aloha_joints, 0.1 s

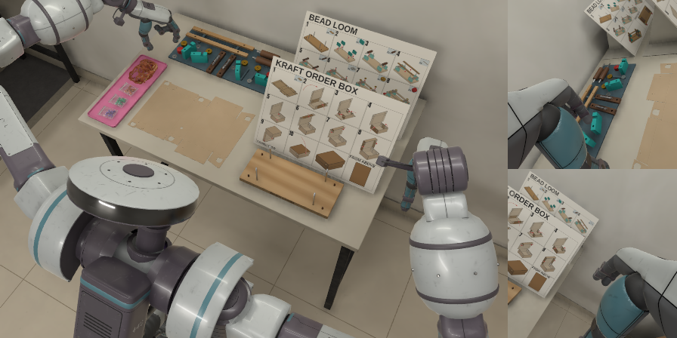R joints 122 90 -43 120 -87 94 -150, 545 -479 1127, 0 0 -100, 100 0 0, 119, tips 21 -14 152, 30 130 154, 6 130 155. L joints -4 119 38 89 130 -51 -32, 797 435 972, -1 0 -100, -76 65 1, 45, tips 22 -12 153, 21 -101 155, 9 -54 93. Torso joints 253. Base. Camera -93 -442 2068, 45 28 -85, 47 -88 -5
[-0.070, 2.080, 0.664, 1.548, 2.274, -0.893, -0.556, 0.38, 0.022, -0.012, 0.153, 0.021, -0.101, 0.155, 0.009, -0.054, 0.093, 2.123, 1.575, -0.744, 2.097, -1.525, 1.637, -2.614, 1.00, 0.021, -0.014, 0.152, 0.030, 0.130, 0.154, 0.006, 0.130, 0.155, 0.253, 0.000, 0.000, 0.000]

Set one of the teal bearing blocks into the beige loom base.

[-0.269, 2.160, 0.789, 1.404, 2.408, -0.922, -0.807, 0.37, 0.022, -0.014, 0.153, 0.022, -0.102, 0.155, 0.009, -0.054, 0.093, 2.123, 1.576, -0.745, 2.096, -1.523, 1.635, -2.614, 1.00, 0.021, -0.014, 0.152, 0.030, 0.130, 0.154, 0.006, 0.130, 0.155, 0.253, 0.000, 0.000, 0.000]
